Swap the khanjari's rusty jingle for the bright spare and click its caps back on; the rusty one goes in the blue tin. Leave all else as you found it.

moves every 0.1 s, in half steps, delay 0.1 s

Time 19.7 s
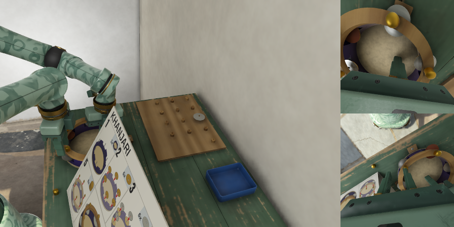C538 R432648396500600500490500600032e407574331 L454666426491599491589512543000e406621479

hold
hold
R502502499
hold
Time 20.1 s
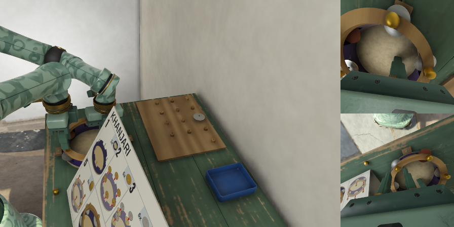C538 R432648401500600500481500598032e407574336 L454666426491599491589512543000e406621479

R502500501500498500500
R502500499
R502500499500500500500
hold
L500518500
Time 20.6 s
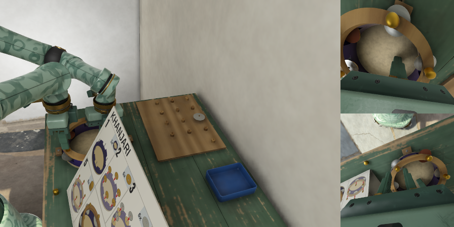C538 R432648401500600500481500598032e407574336 L454666426491599491589512543000e406621479

hold
L500520500
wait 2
R502524499
R502544499e502536501
R502538501e501530502
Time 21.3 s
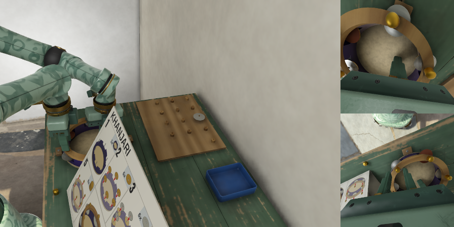C538 R432649401500600500481500598032e407575336 L454666426491599491589512543000e406621479

R502520501
hold
hold
hold
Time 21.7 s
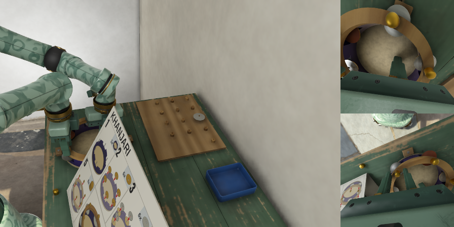C538 R432655401500600500481500598032e407579336 L454666426491599491589512543000e406621479

R502500499500500500468
hold
hold
hold
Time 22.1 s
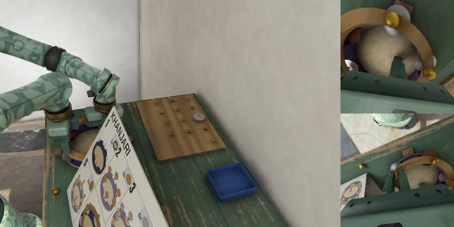C538 R432655401500600500481500598014e407579336 L454666426491599491589512543000e406621479

R504498499
R504490499
R504478499
R502466499
R502470499
hold
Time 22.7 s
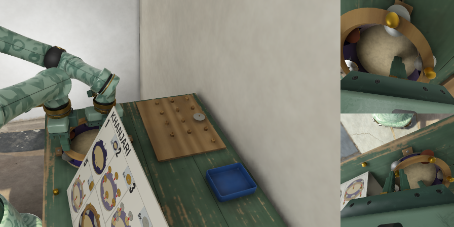C538 R432650401501600500481500598014e407577336 L454666425491599491589512543000e406621479

hold
hold
hold
hold
R509498462
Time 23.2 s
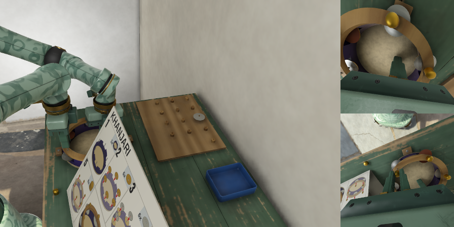C538 R432648401500600500481500598014e407575336 L454666425491599491589512543000e406621479

R517500424
R520526419
R513558440
R507584469
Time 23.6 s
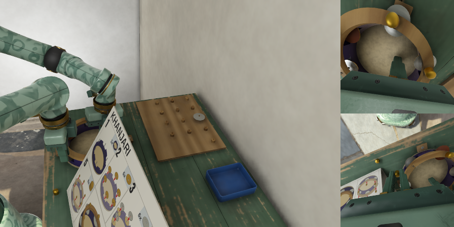C538 R435652387500600500481500598014e407575325 L454666425491599491589512543000e406621479

R505590490
R504564499
R502530501
hold
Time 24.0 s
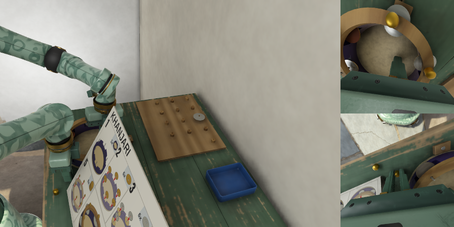C538 R435666385500600500481500598014e407585324 L454666425491599491589512543000e406621479

hold
hold
R502502499
R502502499500500500518
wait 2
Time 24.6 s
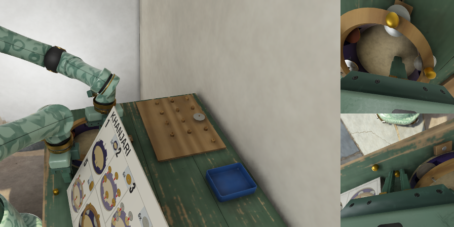C538 R435667385500600500481500598031e407585324 L454666425491599491589512543000e406621479

hold
R502480501
R502442501
R498416509
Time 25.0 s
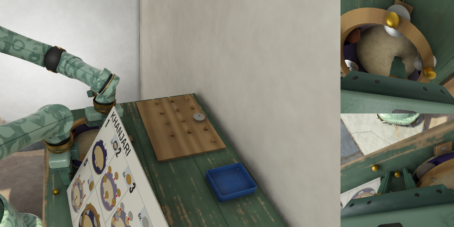C538 R435666385500600500481500598032e407584324 L454666425491599491589512543000e406621479

R493412525
R488432552e501466533
R481468583e502490564
R476494601e502506589
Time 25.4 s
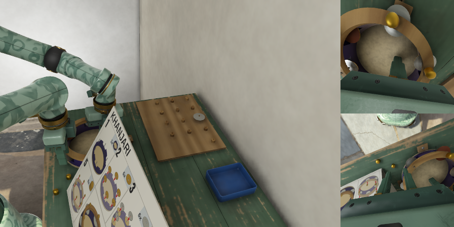C538 R434650389501600500481500598032e407574326 L454666425491599491589512543000e406621479

R473502606e496512593
R473500606
R473502606
R479502583
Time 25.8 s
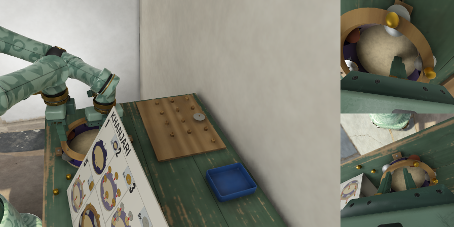C538 R428648412500600499481501598032e406576346 L454666425491599491589512543000e406621479

R491502540
R500502508
hold
hold
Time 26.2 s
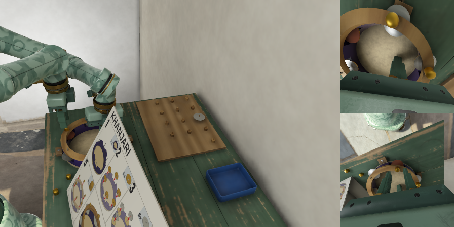C538 R425648423501600499481501598032e404577356 L454666425491599491589512543000e406621479

hold
hold
hold
R504502499
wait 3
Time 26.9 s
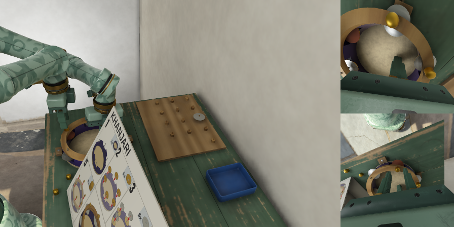C538 R425648423501600500481500598032e404577356 L454666425491599491589512543000e406621479

R502522499501500502500
R502540499
R502534501
R502518501
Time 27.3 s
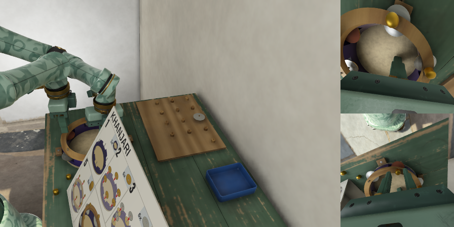C538 R425653423500600500481500598032e404580356 L454666425491599491589512543000e406621479

hold
hold
R502500499500500500468
hold
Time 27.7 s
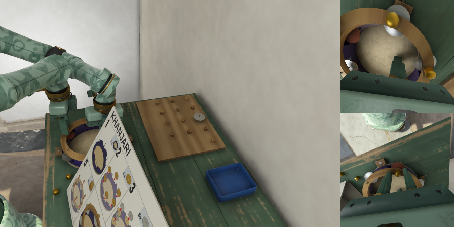C538 R425654423500600500481500598032e404581357 L454666425491599491589512543000e406621479

hold
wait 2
R504494501
R504486501
R502470499
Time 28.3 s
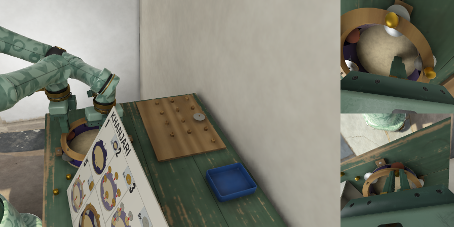C538 R425654423500600500481500598014e404581357 L454666425491599490589512543000e406621479

R502466499
R502478499
R502492501
R502500501
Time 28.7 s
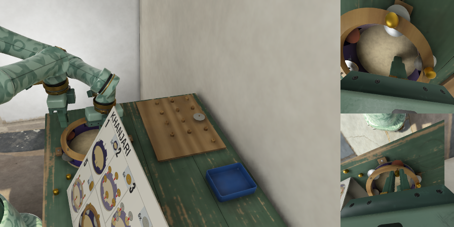C538 R425648423500600500481500598014e404577356 L454666425491599490589512543000e406621479

hold
hold
R506500457 L498506501
R508498414 L498488501
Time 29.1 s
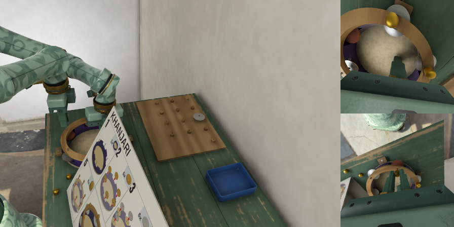C538 R425648423500600500481500598014e404577356 L454666425491599490589512543000e406621479

R508496393 L498448501
R504496394e510492399 L498416499500498500532
R504496394e503494399 L499428502502484499500
R505502398 L500462500502470501500
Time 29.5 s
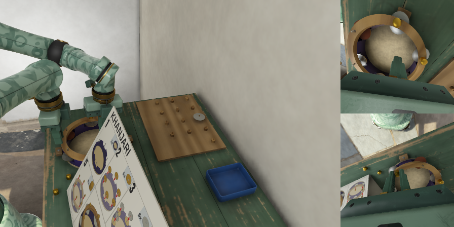C538 R427647401500600501481499598014e407574336 L454654426492599490589512545000e409615482

R507528412 L502478499502464501500
R506558436 L502480499502464501500
R502584464 L502482499502462501500
R500590485 L505484496502462501500
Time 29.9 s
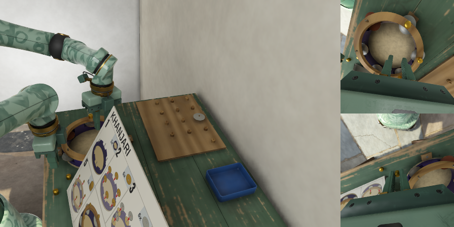C538 R428656385499600500481500598014e407576320 L454649425494599491574511567032e410610484

R499566498499500498500 L510488493502462501500
R498530501 L510492493502462501500e507492489
R500506500 L510494493502462501500e507494488
L510496493504462501500e507492489
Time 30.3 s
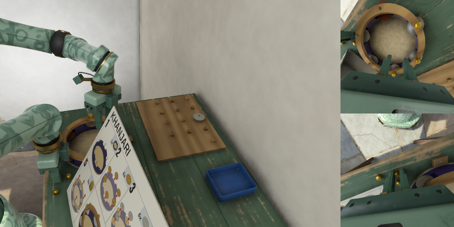C538 R428667384500600500481500598014e406584321 L457647424496600491552510585032e412607483

L512498492504462501500e507492489
L514498492502462501500
L514498490502462499500
L514498490502464499500
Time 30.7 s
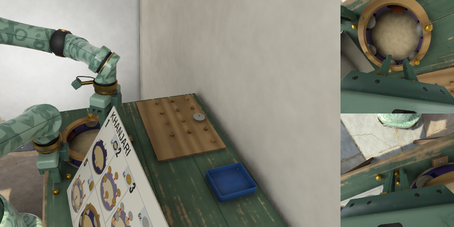C538 R428667384500600500481500598014e406584321 L459647422497600493525508596032e414605481

L516498489502464501500
L516500489504462501500
L516500489504462501500
L516498489504462499500
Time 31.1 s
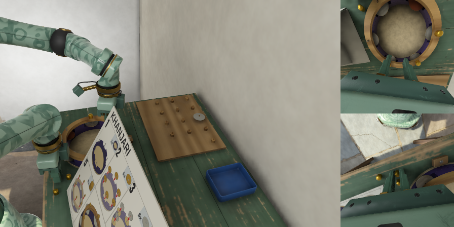C538 R428667384500600500481500598014e406584321 L463647420499600495498505600032e416603477

L517498489502462499500
L516500489502464499500
L516500489502462501500
L516500489502462501500
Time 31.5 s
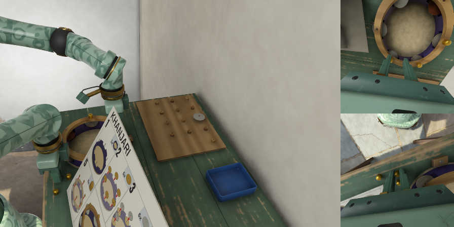C538 R428667384500600500481500598014e406584321 L466647418500600497471503596032e417600473

L517498489504462501500
L518498490504462499500
L516500489502464499500
L514500490502466499500
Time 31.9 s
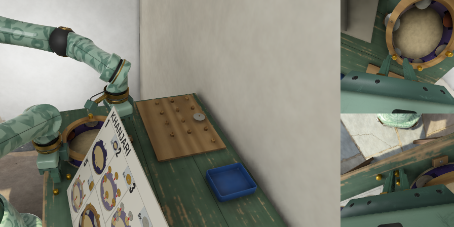C538 R428667384500600500481500598014e406584321 L470647416500600499445501583032e419598468

L508498493502478499500
hold
hold
hold
R500500500
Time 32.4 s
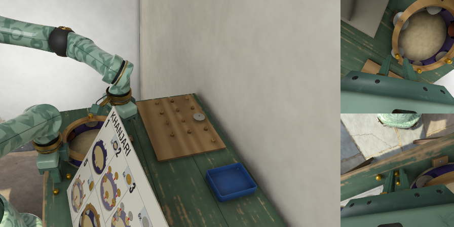C538 R428667384500600500481500598014e406584321 L471646414500600500434500575032e420597466

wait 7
R500500500500500500518
hold
hold
R498498501
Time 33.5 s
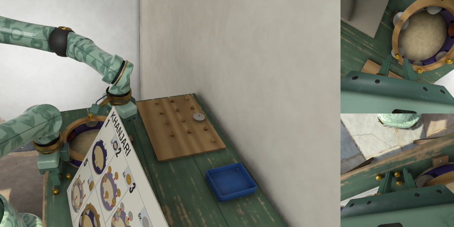C538 R428667384500600500481500598032e406584321 L472646414500600500434500576032e420597466

R498488501
R498452499
R499418504501500498468
R509410524508500491500
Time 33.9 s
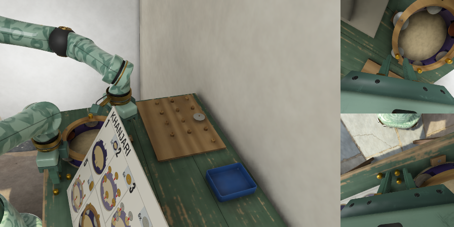C538 R428663384500600500481500598032e406582320 L472647415500600500434500576032e420597466

R521426550515500487500
R538456578517500487500
R545488595516500485500
R542524592516500485500
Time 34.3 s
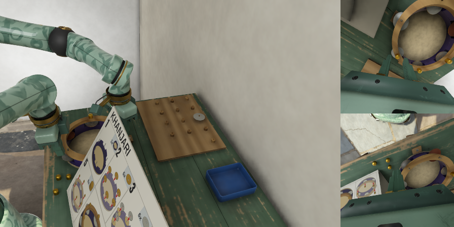C538 R431648391507600507481494598000e407575323 L471646414500600500434500576032e420597466

R537552575516500485500
R532580553512502490500
R527590536
R516566518
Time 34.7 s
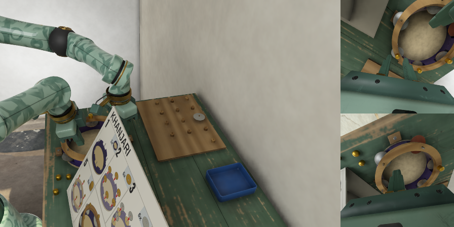C538 R441657410516597518480485597000e407584335 L471646414500600500434500576032e420597466

R504536505 L498500501
R499520498
R498516499
R498516499
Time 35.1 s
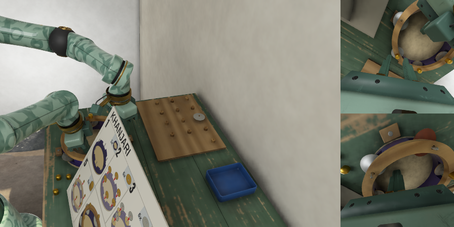C538 R443667412517597519480484597000e406591339 L471646414500600500434500576032e420597466

hold
hold
hold
R498518499
R498520499
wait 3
L501522502
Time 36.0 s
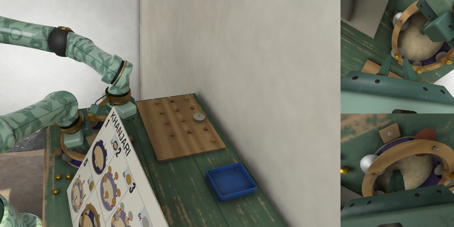C538 R443667412518597519480484597000e406591339 L471647414500600500434500576032e420597466

L501542504
L501538504
L502518501
hold
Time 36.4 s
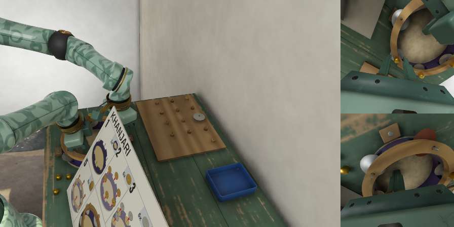C538 R443667412518597519480484597000e406591339 L471653415500600500434500576032e419600466

hold
L500500500500500500468
hold
hold
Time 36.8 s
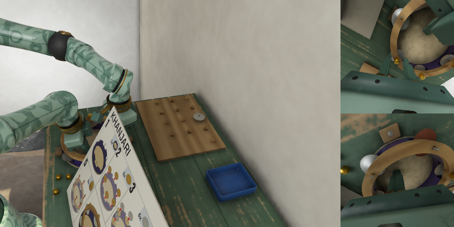C538 R443667412518597519480484597000e406591339 L471653415500600500434500576021e419600466

hold
L502500501
L502494501
L502484501
L502468501
L501464502
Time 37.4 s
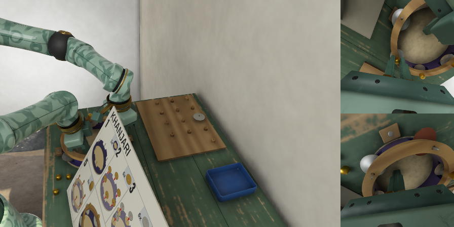C538 R443667412517597519480484597000e406591339 L471652415500600500434500576014e420600466

L500478500
hold
hold
hold
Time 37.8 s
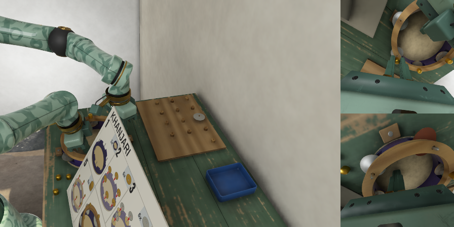C538 R443667412518597519480484597000e406591339 L471647415500600500434500576014e420597466

hold
L513498544
L526496588
L531496612
L529502604
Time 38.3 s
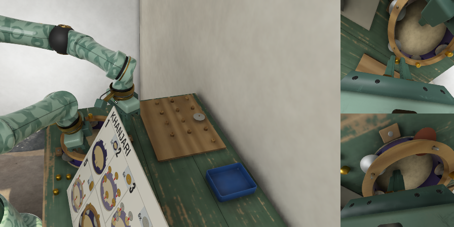C538 R443667412518597519480484597000e406591339 L474647424500600500434500576014e419597471

L527526592
L522554573
L513580542
L505594515
